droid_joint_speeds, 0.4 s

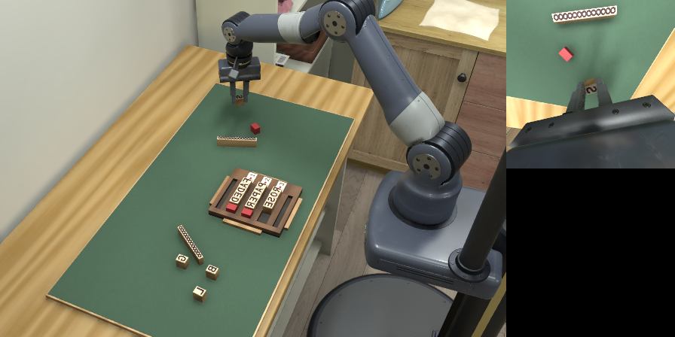R joints 20 53 57 0 69 -137, 606 -197 95, 1 -1 -100, 89 46 0, 23. Torso joints 528. Base. Camera 151 1019 1079, 23 -68 -70, -94 -33 1

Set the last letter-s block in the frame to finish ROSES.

[-0.40, -0.49, 0.90, 0.01, -0.42, 0.79, 0.91, 0.000, 0.000, 0.000, 0.000]
